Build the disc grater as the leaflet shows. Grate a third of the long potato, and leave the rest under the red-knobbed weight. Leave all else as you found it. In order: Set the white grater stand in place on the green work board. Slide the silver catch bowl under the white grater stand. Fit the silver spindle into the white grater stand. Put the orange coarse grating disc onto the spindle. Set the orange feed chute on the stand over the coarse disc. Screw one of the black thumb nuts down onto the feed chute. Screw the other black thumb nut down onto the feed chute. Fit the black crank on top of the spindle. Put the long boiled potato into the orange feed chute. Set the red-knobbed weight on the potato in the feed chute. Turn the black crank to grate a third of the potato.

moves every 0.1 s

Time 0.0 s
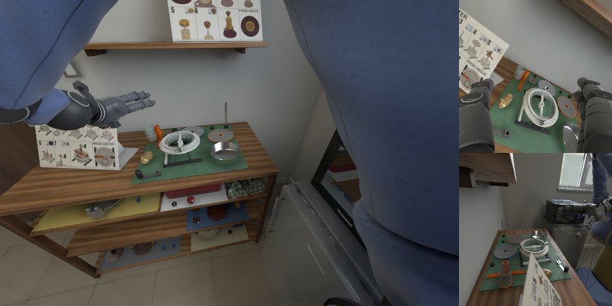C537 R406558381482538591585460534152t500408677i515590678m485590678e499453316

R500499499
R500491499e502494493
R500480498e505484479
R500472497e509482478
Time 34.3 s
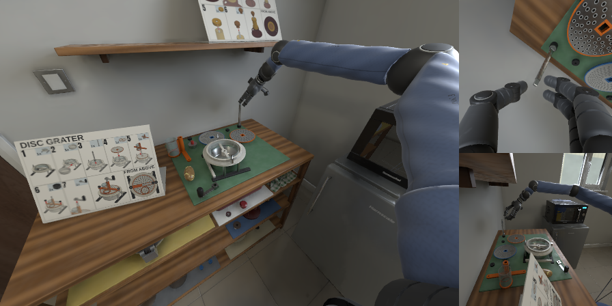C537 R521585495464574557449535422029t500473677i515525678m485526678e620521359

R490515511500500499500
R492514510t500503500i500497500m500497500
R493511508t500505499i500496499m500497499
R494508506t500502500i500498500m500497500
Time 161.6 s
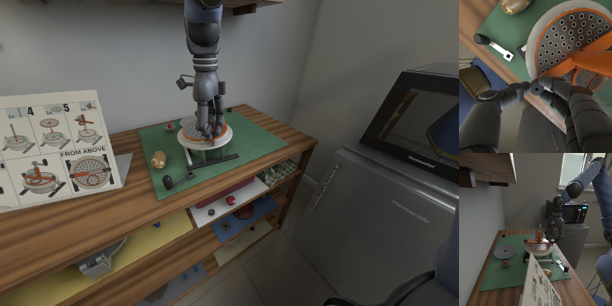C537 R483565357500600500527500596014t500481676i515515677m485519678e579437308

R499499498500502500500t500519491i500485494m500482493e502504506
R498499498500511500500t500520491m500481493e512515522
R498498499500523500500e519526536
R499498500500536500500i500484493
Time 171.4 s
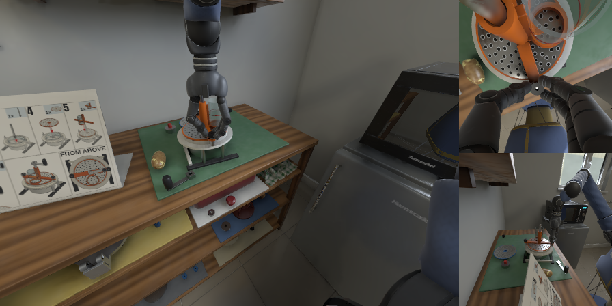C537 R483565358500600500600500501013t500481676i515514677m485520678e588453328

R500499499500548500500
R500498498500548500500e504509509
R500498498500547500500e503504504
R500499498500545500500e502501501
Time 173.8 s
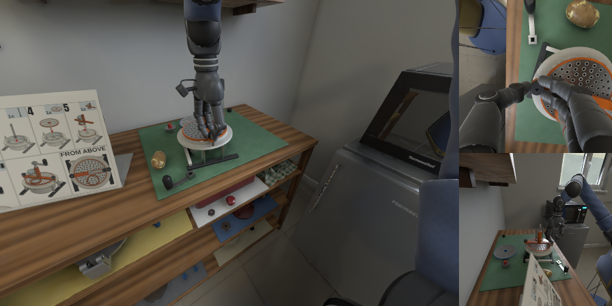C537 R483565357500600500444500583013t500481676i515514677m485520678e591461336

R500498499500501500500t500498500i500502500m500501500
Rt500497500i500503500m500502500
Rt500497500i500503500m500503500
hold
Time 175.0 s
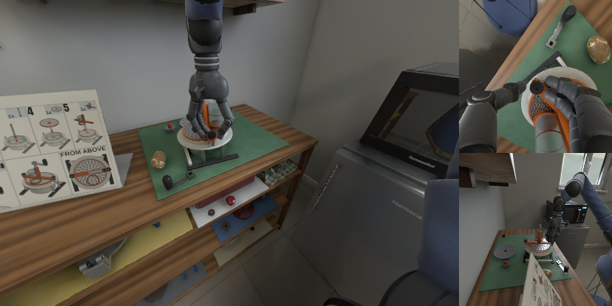C537 R484565357500600500405500530035t500471676i515528678m485528679e591458332

R500497500500454500500e499493492
R500497501500455500500
R500498500501454500500e499494492
R499499500501453500500
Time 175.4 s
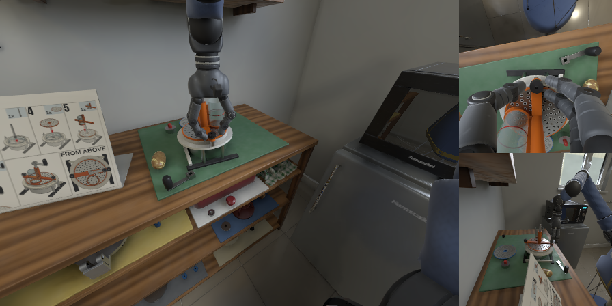C537 R484564358500600500408500461035t500470676i515528678m485528679e590454328

R499498500501453500500e497493492
R499499500501453500500
R499499500501452500500e496492492
R498499500501452500500
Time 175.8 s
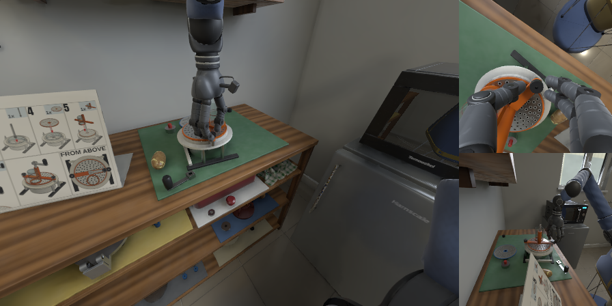C537 R484564358500600500458500409035t500470676i515528678m485528679e588451325

R497498500501452500500e495493492
R498499500500452499500
R498498499500453500500e495493491
R498499499501453500500
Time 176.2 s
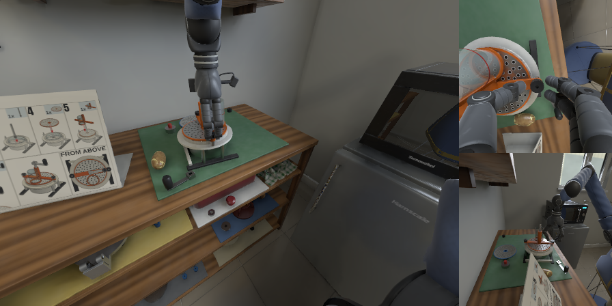C537 R483564359500600499522499402035t500470676i515528678m485528679e586447321

R498499498501452500500
R498499498501452500500e496492491
R498499498500452500500
R498498498500452500500e495492489
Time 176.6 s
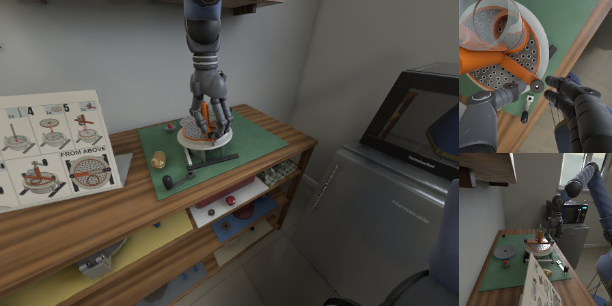C537 R483564358500600500587500450035t500470676i515528678m485528679e583443316

R498498499501452500500
R499499498501452500500e495492489
R499500497500453500500
R499500497500453500500e494493490
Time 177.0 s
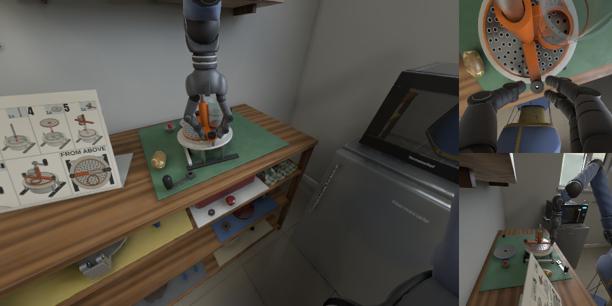C537 R483564358500600500598500521035t500470676i515528678m485528679e580439311

R499500498500452500500
R499500498501452500500
R500500497501452500500e494493489
R500500497500456500500t500501500i500499500m500498500e498496494
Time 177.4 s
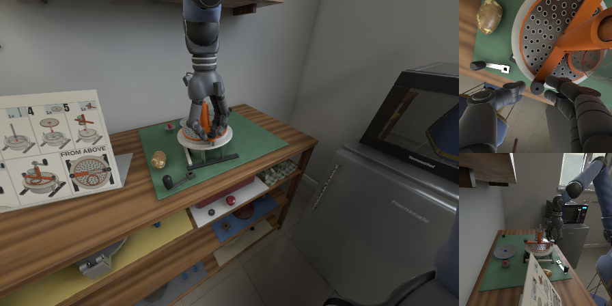C537 R483565358500600500557500582035t500470676i515528678m485528679e577436305

R499500498500464500500t500505499i500495499m500495499e509508513
R500500499500474500500t500501500i500499500m500498500e515515523
R500500499500487500500t500506498i500495498m500494498
Rt500500501i500501500m500501500
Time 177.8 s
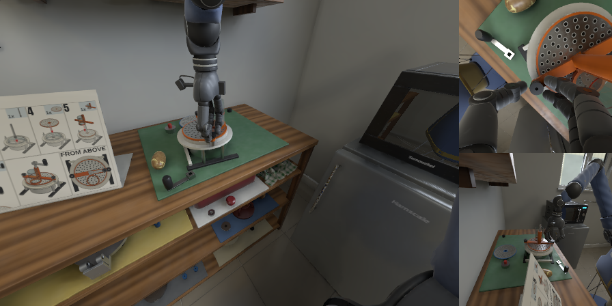C537 R483565357500600500521500598029t500473676i515525678m485525678e580439310

Rm500501500
R499498499t500504501i500495501m500495501
R500499500t500502500i500501500m500499500
Rt500508497i500494498m500494498
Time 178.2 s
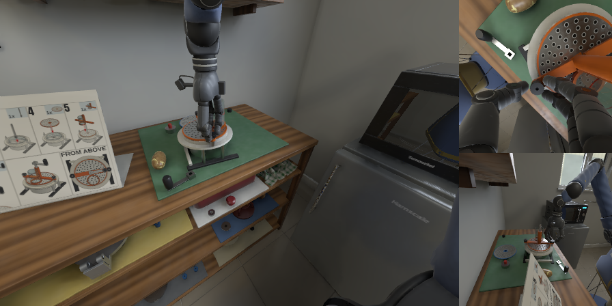C537 R483565357500600500521500598023t500477677i515523678m485522678e580439310

Rt500515494i500489496m500488496
Rt500523490i500482494m500482493
Rt500515494i500489497m500486496
Rt500512496i500495499m500488497
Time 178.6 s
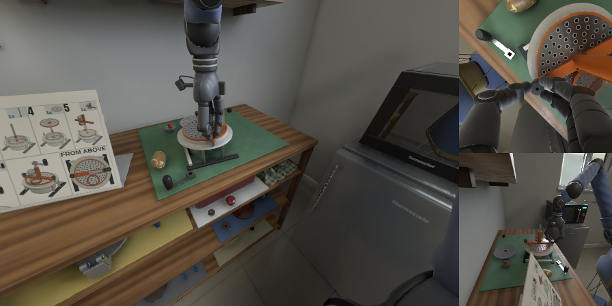C537 R483565357500600500521500598013t500482675i515516676m485520677e580439310

hold
Rm500488496
Rt500513495i500494498m500487495
hold
R499499499500505500500e506508511
R499499499500516500500e515521528
R499499500500528500500e517527536
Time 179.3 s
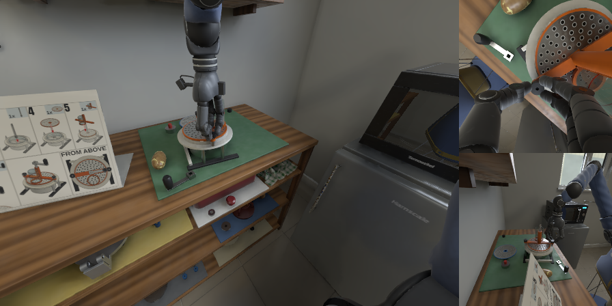C537 R483565357500600500531500595013t500482675i515516676m485520677e583443316

R499499500499539500500t500515494i500492498m500485495
R499499500499545500500t500518492i500490497m500484494
R499499500500547500500t500520491i500489496m500482493
R499499500500547500500e503508509
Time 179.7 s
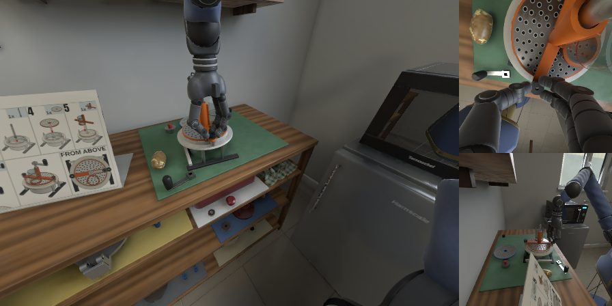C537 R483565358500600500583500556013t500482675i515515676m485520677e587450325

R500499500500547500500i500489496m500481493
R500499500500547500500
R500499500499547500500e503509510
R500499499499547500500
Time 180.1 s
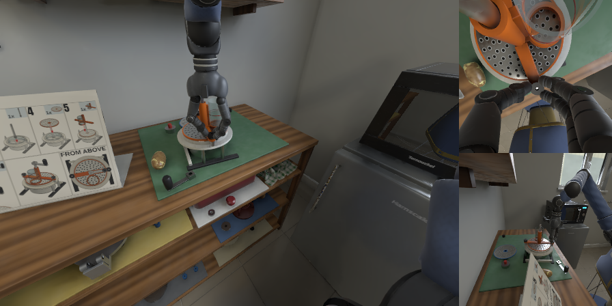C537 R483565358500600500599500487012t500482675i515515676m485519677e588453328

R500499499500547500500
R500499499500547500500e503509509
R500499499499547500500
R500499498499547500500e503509508
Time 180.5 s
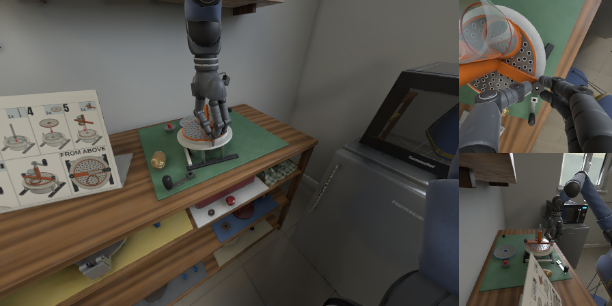C537 R483565359500600500566500424012t500482675i515515676m485519677e590457332

R500499498500545500500e502504503
R500499498500538500500e501500500
R500498498500532500500
R499499498500529500500
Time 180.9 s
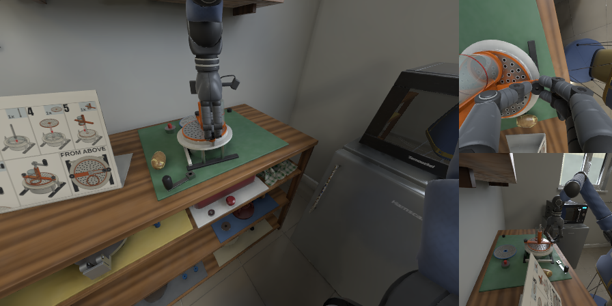C537 R484565359500600500511500401012t500482675i515515676m485519677e590458333

R499499498500528500500e502505504
R499498498500528500500
R499499498500528500500
R499499498499528500500e502506505
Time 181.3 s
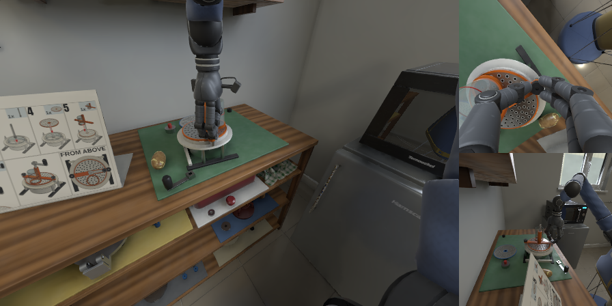C537 R484565358500600500468500405012t500482675i515515676m485519678e591460335

R499498498499528500500
R499499498500529500500e501502501
R499499498500529500500e499492492
R498498498500528500500e499492493
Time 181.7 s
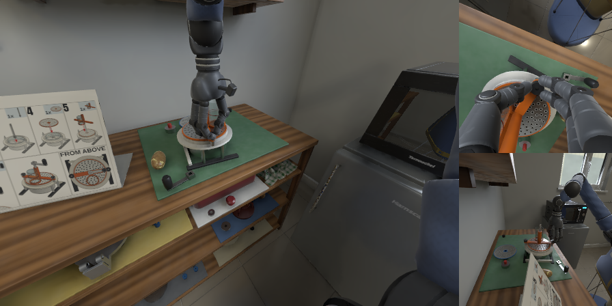C537 R484565358500600500430500428012t500482675i515515676m485519678e591459334

R498499498500528500500
R499499499500529500500
R499498499500527500500e502505504
R498498499500520500500
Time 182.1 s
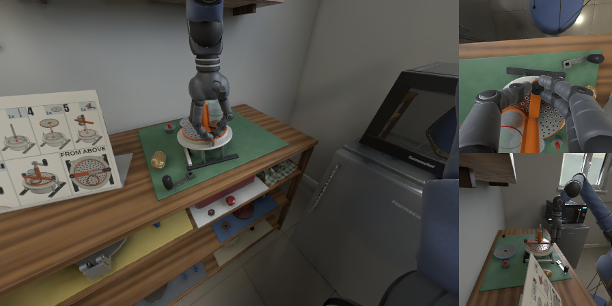C537 R484565358500600500407500463012t500482675i515514676m485519678e591460334

R499499499500500500500
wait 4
Rt500519492i500490496m500482493
Rt500509497i500495498m500491497
Rt500499500i500501500m500500501
Rt500498500i500502500m500502500
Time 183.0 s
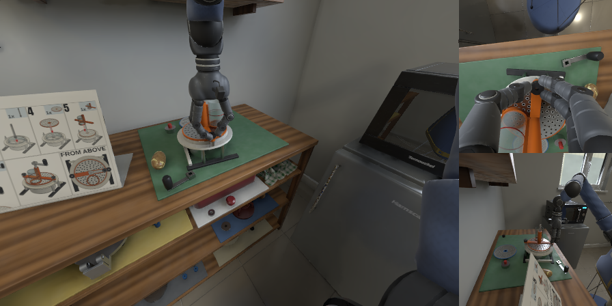C537 R484565358500600500407500463014t500481676i515515676m485520678e591460335

Rt500497500i500503500m500503500
Rt500497500i500504500m500504499
Rt500495500i500507501m500504500
Ri500509502m500504500
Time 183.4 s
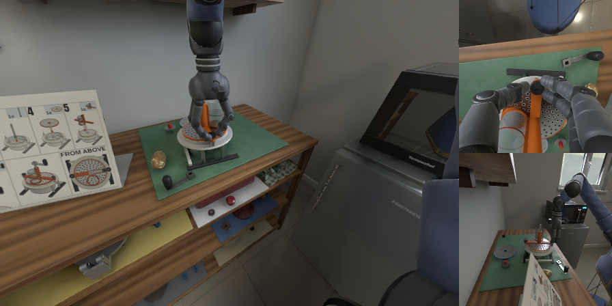C537 R484565358500600500407500463022t500477676i515519677m485524678e591460335

Ri500508501m500502500
R499492498t500498501i500504501
R500483498t500497501i500502500m500501500
R499476498500497500500t500494501i500504500m500505500
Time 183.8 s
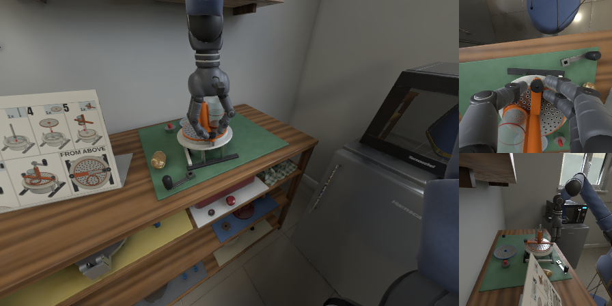C537 R484563357500600500407500463029t500474676i515526678m485526678e592459333

R497473497500493501500i500504500e501489487
R491480492499483502500t500496500e500492490
R484491486498471504500e499499499
R480500484498464505500e500503504
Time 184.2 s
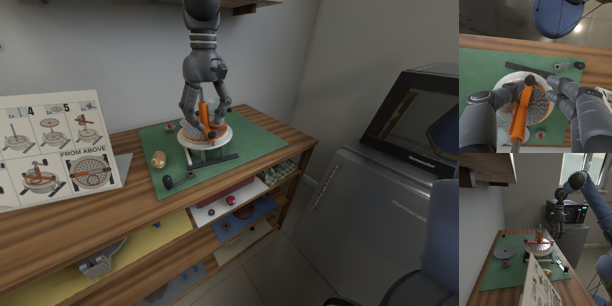C537 R481554354497600498420496440039t500468677i515530678m485531678e591455330

R480503482498461507500e502505506
R481505482498460508500e505507507
R483507483499460509500e505509508
R483511482501460509500
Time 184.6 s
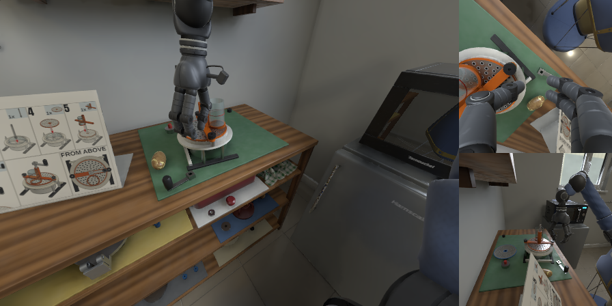C537 R472557347489599490471488405040t500468677i515530678m485531678e591457332

R481515481501460510500
R478520480501461511500e501515516
R476526478502461512500e497516517
R476526477503465511500
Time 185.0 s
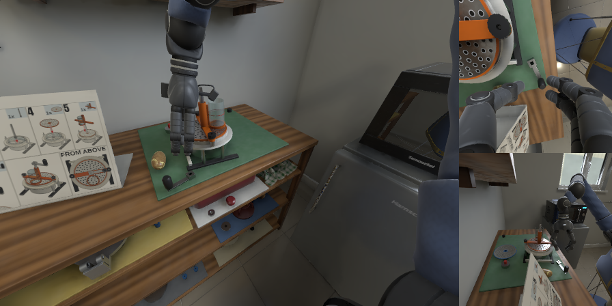C537 R463566338482597484533490406040t500468677i515530678m485531678e589462337

R478523479503471510500
R483517484502478508500
R489510490502485506500
R495505495501491504500
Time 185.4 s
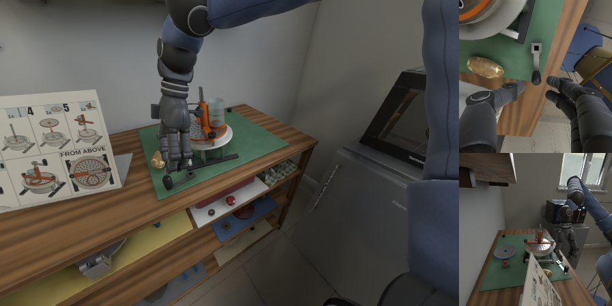C537 R456574331477595480564499423040t500468677i515530678m485531678e586466343

R498501498
R499499499
hold
hold
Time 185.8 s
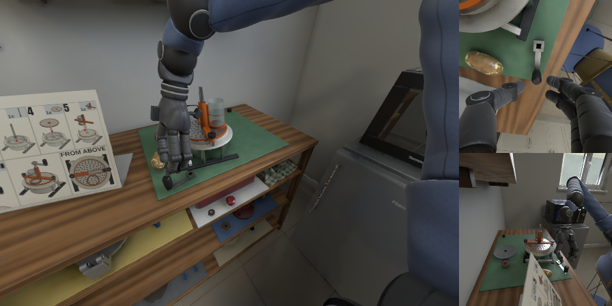C537 R455575331477595479567500425040t500468677i515530678m485531678e586467344

R498504498e499500501
R496512496
R494516495
R494518495t500501500m500499500
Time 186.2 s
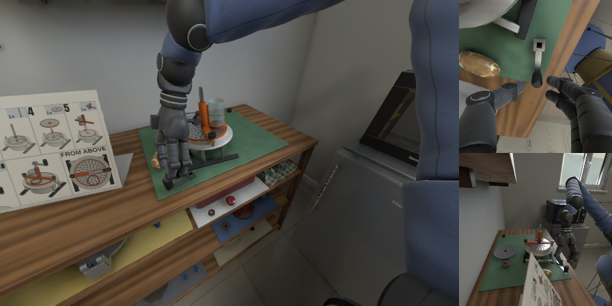C537 R454579330477595479567500425040t500468677i515530678m485531678e583468346

R495517495t500503500i500498500m500498500
R495516495t500509497i500493498m500493498
R497511496t500504499i500497499m500497499
Rt500509497i500493498m500493498
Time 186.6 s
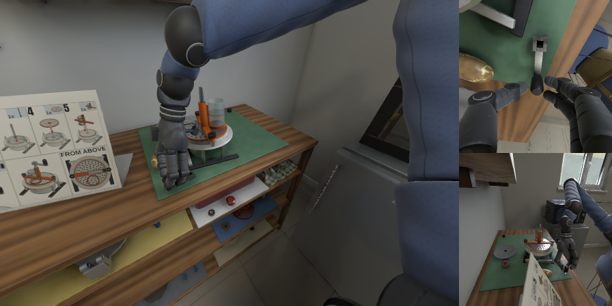C537 R452587328477595479567500425029t500474675i515526677m485526677e580471349

Rt500497501i500502501m500501501
Rt500501502i500498502m500498502
R499499499t500507502i500492501m500492501
Ri500489501m500489501
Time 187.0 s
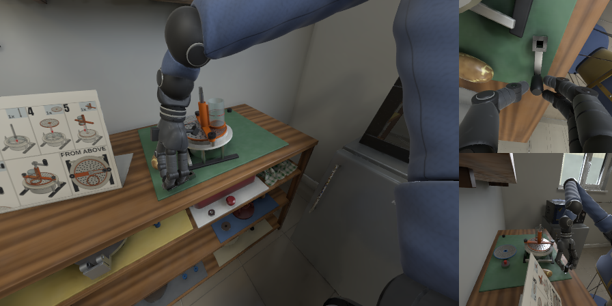C537 R452587328476595479567500425025t500476676i515524678m485524678e580471349

Rt500503499i500497499m500497499
Rt500509496i500493497m500492497
Rt500518491i500488494m500486493
Rt500522490i500484494m500482493
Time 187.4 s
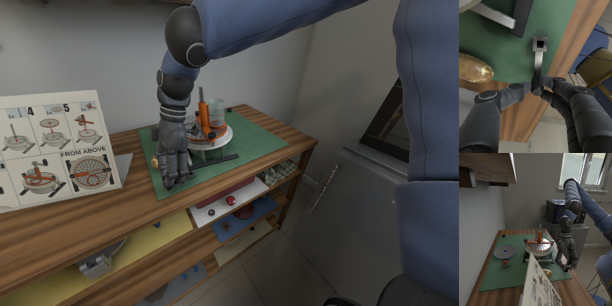C537 R452587328477595479567500425014t500482675i515517676m485520678e580471349

Ri500486495
Ri500486495m500481493
hold
hold
R499488499e503494494
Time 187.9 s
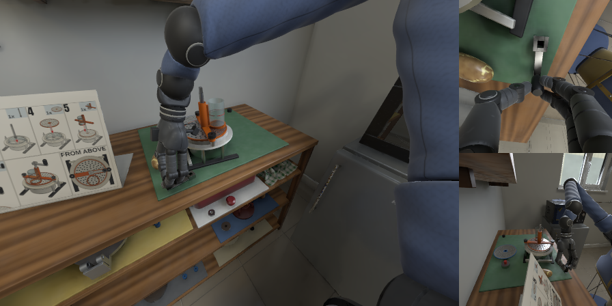C537 R452587328477595479567500425013t500482675i515517677m485520678e580471349

R499475500e507489488
R500463503e511487485
R502453508500502499500e513485482
R505445516501504499500e515482478
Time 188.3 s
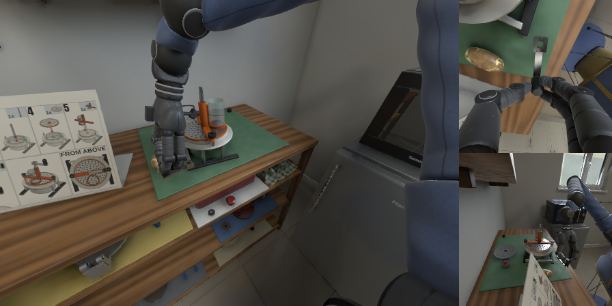C537 R453571330477595480565500424013t500482675i515516677m485520678e584465342

R508442523501505499500e515481476
R510442527501506498500e512481475
R510444530501507498500e508481475
R510446533501507498500e504480475
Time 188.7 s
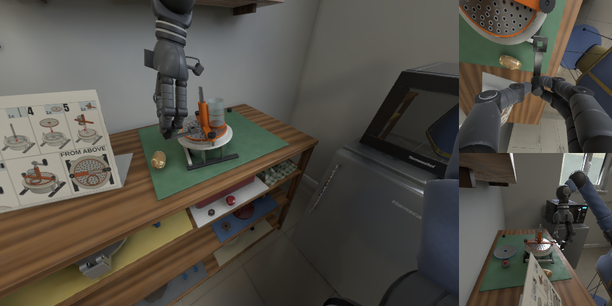C537 R457546343476596483558500419013t500482675i515516677m485520678e590456331

R510448536501507498500e498480476
R508453540501507498500e491481479
R506460541501506498500e485482482
R502472534501504499500e484486488
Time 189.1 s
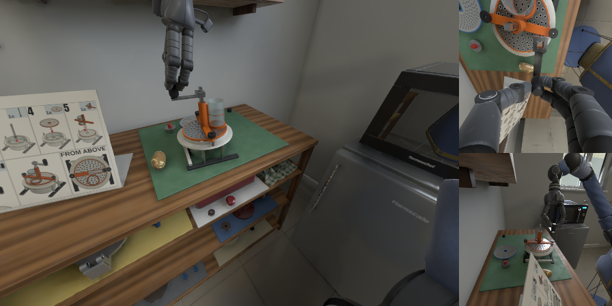C537 R461527358476596486551499414013t500482675i515516677m485520678e586448322

R500482524502503499500e486491493
R499492512e491496497
Rm500480492
hold
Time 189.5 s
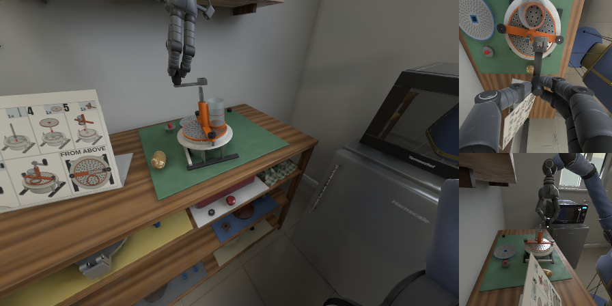C537 R461521367477596487547500412013t500482675i515516677m485520678e583445319

hold
hold
hold
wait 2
R495501504499500499500
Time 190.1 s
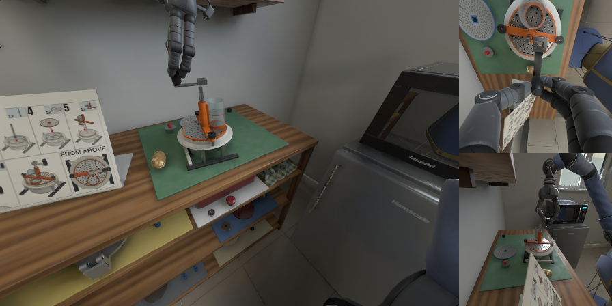C537 R461521367477596488547500412013t500482675i515516677m485520678e583445319

R492502509499500498500
R490503512499500497500
R492504511499500497500
R495505506
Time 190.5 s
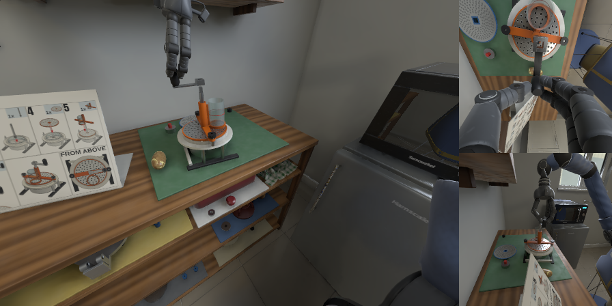C537 R458522372480597486547497412013t500482675i515516677m485520678e574444321

R498505502
R500505500
R499506498
R498506498
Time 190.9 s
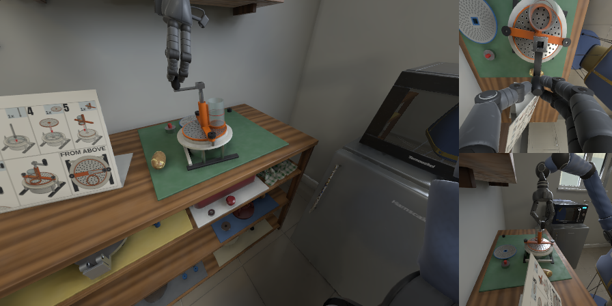C537 R458526373480597486547497412013t500482675i515516677m485520678e574445323

R499506498
R499505499
R499505499
hold
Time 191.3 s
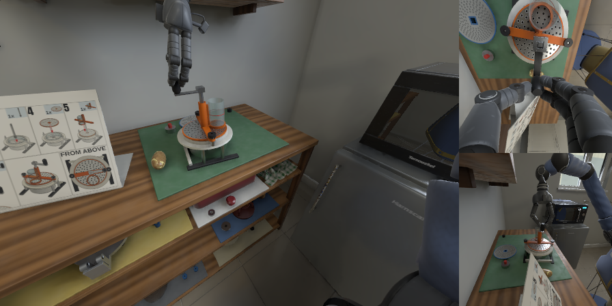C537 R458529373481597486547497412013t500482675i515516677m485520678e575447324

hold
hold
hold
Rt500510496i500494498m500489496
Rt500501500i500499500m500499500
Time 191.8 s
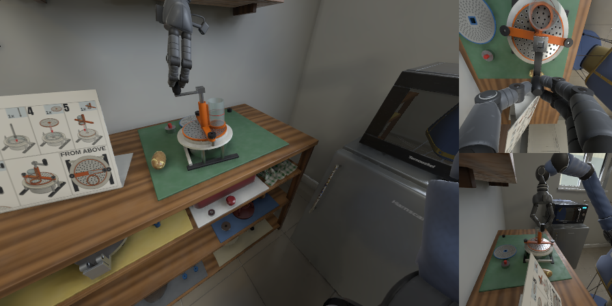C537 R458529373481597486547497412013t500482675i515516677m485520678e575447324

Rt500498500i500502500m500501500
Rt500498500i500503500m500503500
Rt500497500i500504500m500503500
Rt500494500i500508501m500506500
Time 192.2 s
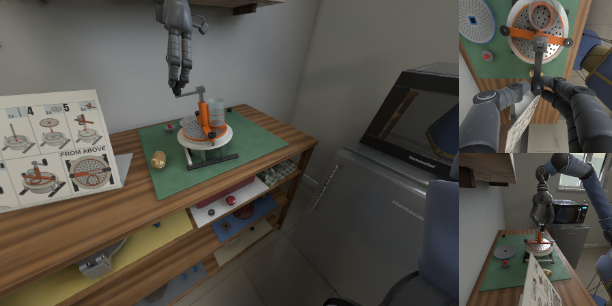C537 R458529373481597486547497412019t500479676i515519677m485523678e575447324

Rt500493501i500508501m500506500
Rm500504500
Ri500504501m500501500
Rt500498500
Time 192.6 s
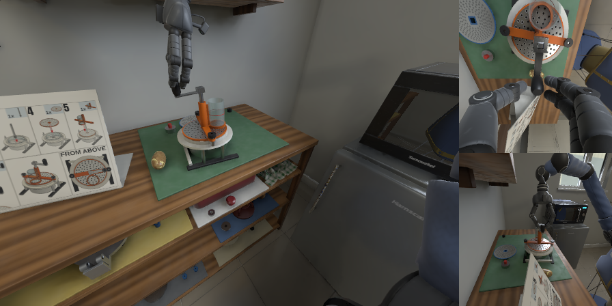C537 R458529373480597486547497412032t500472677i515526678m485528678e575447324

R499493498
R499483498i500501500
R498477495503497500500t500492500i500508500m500508500
R496478490508490501500t500486500i500514500m500514500
